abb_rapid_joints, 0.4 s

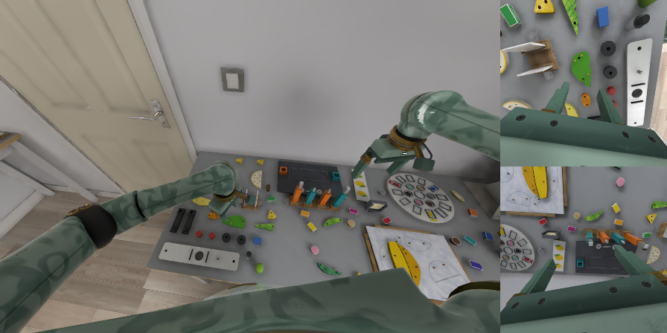R joints 45 80 -44 112 118 -110 65, 372 -431 263, 0 0 -100, 0 100 0, 110. L joints 54 15 -79 92 88 -110 157, 387 28 98, 0 0 -100, -75 66 0, 52. Torso joints 435. Base. Head -8 50. Camera 113 -11 667, 64 -9 -77, -14 -99 0
T_ROB_R: MoveAbsJ [44.8,79.8,-44.5,112.0,117.8,-110.4,64.7], vmax, fine, tool0;
T_ROB_R: g_MoveTo 110.0;
T_ROB_L: MoveAbsJ [53.7,15.4,-79.2,92.4,87.6,-109.8,157.5], vmax, fine, tool0;
T_ROB_L: g_MoveTo 52.2;
Set_torso [434.6];
Set_base [0.0,0.0,0.0];
Set_head [-8.1,50.1];

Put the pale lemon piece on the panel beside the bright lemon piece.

T_ROB_L: MoveAbsJ [55.1,22.1,-73.4,83.4,88.4,-104.5,146.4], vmax, fine, tool0;
Set_base [0.0,0.3,0.0];
